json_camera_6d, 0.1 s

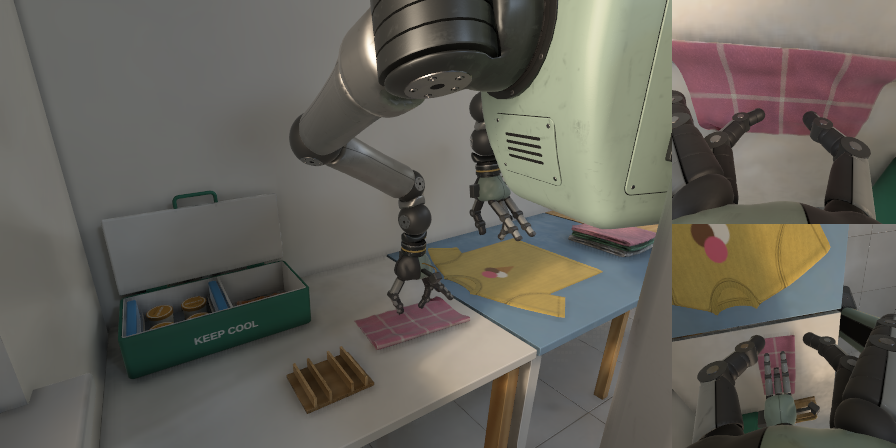R 402 18 973, 15 96 25, 40 17 -90, 44, tips 0 -32 145, 23 101 131, 0 30 147, -23 103 129. L 192 207 961, 3 94 34, -92 16 -35, 44, tips 0 32 145, 23 -103 129, 0 -30 147, -23 -102 129. Base. Camera 573, -3 -94 -34
{"right": {"position": [0.402, 0.018, 0.973], "rotation": [0.904, -0.236, 0.357, 0.400, 0.168, -0.901], "gripper": 0.044, "thumb": [0.000, -0.032, 0.145], "index": [0.023, 0.101, 0.131], "middle": [0.000, 0.030, 0.147], "ring": [-0.023, 0.103, 0.129]}, "left": {"position": [0.192, 0.207, 0.961], "rotation": [0.379, 0.300, -0.875, -0.925, 0.155, -0.347], "gripper": 0.044, "thumb": [0.000, 0.032, 0.145], "index": [0.023, -0.103, 0.129], "middle": [0.000, -0.030, 0.147], "ring": [-0.023, -0.102, 0.129]}, "base": [0.000, 0.000, 0.000]}

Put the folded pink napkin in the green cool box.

{"right": {"position": [0.402, 0.018, 0.973], "rotation": [0.904, -0.236, 0.357, 0.400, 0.169, -0.901], "gripper": 0.045, "thumb": [0.000, -0.032, 0.145], "index": [0.023, 0.103, 0.129], "middle": [0.000, 0.030, 0.146], "ring": [-0.023, 0.102, 0.129]}, "left": {"position": [0.192, 0.224, 0.968], "rotation": [0.371, 0.299, -0.879, -0.928, 0.152, -0.340], "gripper": 0.044, "thumb": [0.000, 0.032, 0.145], "index": [0.023, -0.102, 0.130], "middle": [0.000, -0.031, 0.147], "ring": [-0.023, -0.103, 0.129]}, "base": [0.000, 0.000, 0.000]}
